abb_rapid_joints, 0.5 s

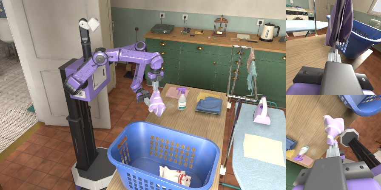R joints 143 -13 15 60 30 -97 90, 578 -60 1231, 0 0 -100, -66 -75 0, 2. L joints 111 28 43 121 -37 55 -62, 528 -16 1062, 74 -63 -25, -65 -76 0, 2. Torso joints 841. Base. Camera 962 -1373 2032, -29 80 -53, 94 34 -1
T_ROB_R: MoveAbsJ [143.0,-13.0,15.4,60.2,30.1,-96.8,90.4], vmax, fine, tool0;
T_ROB_R: g_MoveTo 2.0;
T_ROB_L: MoveAbsJ [111.3,28.3,42.9,121.2,-36.7,54.9,-61.8], vmax, fine, tool0;
T_ROB_L: g_MoveTo 1.9;
Set_torso [840.9];
Set_base [0.0,0.0,0.0];

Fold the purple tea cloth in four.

T_ROB_R: MoveAbsJ [146.3,-9.9,19.0,67.9,23.4,-85.5,69.3], vmax, fine, tool0;
T_ROB_R: g_MoveTo 1.3;
T_ROB_L: MoveAbsJ [120.1,36.1,39.8,122.9,-32.9,35.9,-55.8], vmax, fine, tool0;
T_ROB_L: g_MoveTo 0.0;
